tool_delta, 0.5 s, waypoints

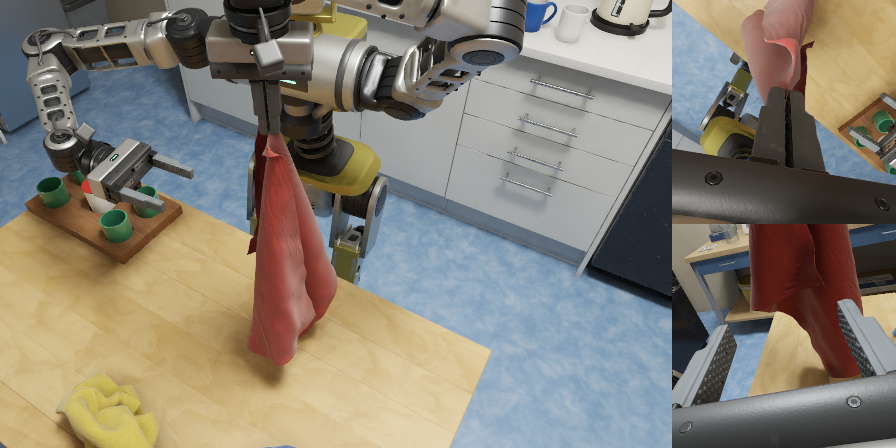R -269 586 640, 93 10 -35, -35 0 -94, 77. L -79 377 532, 0 100 0, -100 0 2, 2. Base. Camera 1691, 1 72 69, 100 -1 0

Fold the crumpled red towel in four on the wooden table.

R503501512502504500500 L504496495500500539498 B500500500
